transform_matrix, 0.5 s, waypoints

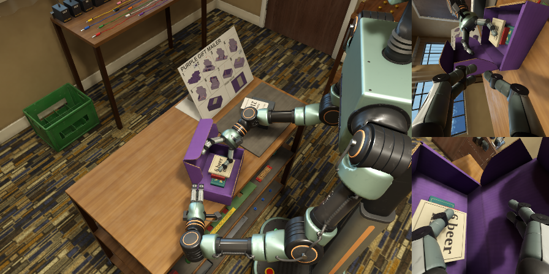R 494 -17 919, 48 80 -37, 67 -6 74, 97, tips 0 -57 145, 12 57 147, -12 57 146. L 497 168 975, 22 -94 -27, -6 27 -96, 12, tips 0 15 145, 12 -14 147, -12 -15 147. Base. Camera 305 752 2010, 17 -62 -77, -96 -27 0
right matrix: -0.567 0.671 0.477 0.494 0.602 -0.057 0.796 -0.017 0.562 0.739 -0.372 0.919; gripper: 0.097; thumb: 0.000 -0.057 0.145; index: 0.012 0.057 0.147; middle: -0.012 0.057 0.146
left matrix: -0.974 -0.061 0.220 0.497 -0.228 0.267 -0.936 0.168 -0.002 -0.962 -0.274 0.975; gripper: 0.012; thumb: 0.000 0.015 0.145; index: 0.012 -0.014 0.147; middle: -0.012 -0.015 0.147
base: 0.000 0.000 0.000

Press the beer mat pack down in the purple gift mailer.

right matrix: -0.573 0.667 0.475 0.477 0.607 -0.043 0.793 -0.022 0.550 0.744 -0.380 0.921; gripper: 0.084; thumb: 0.000 -0.050 0.146; index: 0.012 0.046 0.147; middle: -0.012 0.045 0.146
left matrix: -0.992 0.029 0.123 0.530 -0.102 0.392 -0.914 0.162 -0.075 -0.919 -0.386 0.980; gripper: 0.013; middle: -0.012 -0.016 0.147
base: 0.000 0.001 0.000
